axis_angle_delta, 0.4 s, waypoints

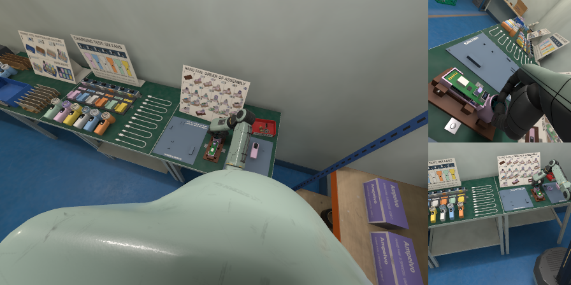R 571 164 862, 9 5 -99, -1 100 4, 0, tips 22 45 128, 25 66 130, 8 54 75, -14 51 68. Base. Head 19 60. Camera 93 21 1649, 47 16 -87, 32 -95 0

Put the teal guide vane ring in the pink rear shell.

position: 0.2 0.1 0.0; rotation: -0.04 1.00 0.01 5.1; thumb: 0.1 0.5 -0.2; index: 0.1 -0.5 -0.2; middle: 0.0 -0.1 0.1; ring: 0.0 0.0 0.0
base: 0.0 0.0 0.0
head: -0.2 0.0
